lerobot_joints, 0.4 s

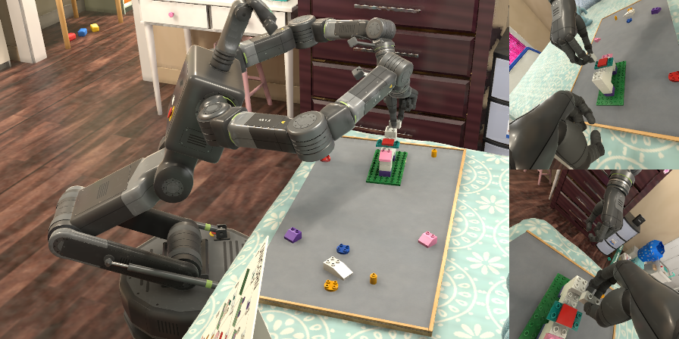R joints 130 50 -86 86 114 -73 -26, 624 -200 160, 2 -1 -100, 44 90 0, 9, tips 15 34 124, 24 59 125, 5 58 125, -10 43 56, -22 42 51. L joints 126 19 -87 67 119 -70 -28, 641 -9 135, -8 -2 -100, -22 97 0, 3, tips 18 -34 106, 18 -61 108, 7 -43 74, -10 -40 66, -22 -39 60. Torso joints 50. Base. Camera 147 -1902 1000, 4 87 -49, 100 -7 -5
{"right_j1.pos": 129.8, "right_j2.pos": 49.5, "right_j3.pos": -85.6, "right_j4.pos": 85.7, "right_j5.pos": 114.2, "right_j6.pos": -72.9, "right_j7.pos": -26.4, "right_grip.pos": 10, "right_thumb_x.pos": 15.5, "right_thumb_y.pos": 34.3, "right_thumb_z.pos": 124.1, "right_index_x.pos": 24.2, "right_index_y.pos": 59.4, "right_index_z.pos": 124.7, "right_middle_x.pos": 4.7, "right_middle_y.pos": 58.2, "right_middle_z.pos": 125.2, "right_ring_x.pos": -9.9, "right_ring_y.pos": 42.9, "right_ring_z.pos": 55.8, "right_little_x.pos": -21.9, "right_little_y.pos": 42.1, "right_little_z.pos": 50.8, "left_j1.pos": 126.1, "left_j2.pos": 19.2, "left_j3.pos": -86.8, "left_j4.pos": 67.3, "left_j5.pos": 118.9, "left_j6.pos": -69.9, "left_j7.pos": -28.2, "left_grip.pos": 3, "left_thumb_x.pos": 17.8, "left_thumb_y.pos": -33.7, "left_thumb_z.pos": 106.3, "left_index_x.pos": 18.3, "left_index_y.pos": -60.8, "left_index_z.pos": 108.2, "left_middle_x.pos": 6.5, "left_middle_y.pos": -43.1, "left_middle_z.pos": 73.9, "left_ring_x.pos": -9.8, "left_ring_y.pos": -40.1, "left_ring_z.pos": 66.1, "left_little_x.pos": -21.6, "left_little_y.pos": -38.8, "left_little_z.pos": 59.8, "t1.pos": 50.4, "forward.pos": 0.0, "left.pos": 0.0, "turn_left.pos": 0.0}

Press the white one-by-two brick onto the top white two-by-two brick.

{"right_j1.pos": 126.6, "right_j2.pos": 43.4, "right_j3.pos": -84.1, "right_j4.pos": 83.5, "right_j5.pos": 114.8, "right_j6.pos": -72.2, "right_j7.pos": -30.2, "right_grip.pos": 0, "right_thumb_x.pos": 19.3, "right_thumb_y.pos": 65.9, "right_thumb_z.pos": 109.5, "right_index_x.pos": 21.6, "right_index_y.pos": 45.6, "right_index_z.pos": 119.0, "right_middle_x.pos": 5.0, "right_middle_y.pos": 41.6, "right_middle_z.pos": 116.4, "right_ring_x.pos": -10.0, "right_ring_y.pos": 43.2, "right_ring_z.pos": 55.7, "right_little_x.pos": -21.6, "right_little_y.pos": 42.1, "right_little_z.pos": 50.7, "left_j1.pos": 126.1, "left_j2.pos": 19.2, "left_j3.pos": -86.8, "left_j4.pos": 67.4, "left_j5.pos": 118.9, "left_j6.pos": -69.9, "left_j7.pos": -28.2, "left_grip.pos": 3, "left_thumb_x.pos": 17.9, "left_thumb_y.pos": -33.7, "left_thumb_z.pos": 106.3, "left_index_x.pos": 18.5, "left_index_y.pos": -60.5, "left_index_z.pos": 107.5, "left_middle_x.pos": 6.5, "left_middle_y.pos": -43.2, "left_middle_z.pos": 74.0, "left_ring_x.pos": -9.9, "left_ring_y.pos": -40.0, "left_ring_z.pos": 66.1, "left_little_x.pos": -21.7, "left_little_y.pos": -39.4, "left_little_z.pos": 59.2, "t1.pos": 50.4, "forward.pos": 0.0, "left.pos": 0.1, "turn_left.pos": 0.0}
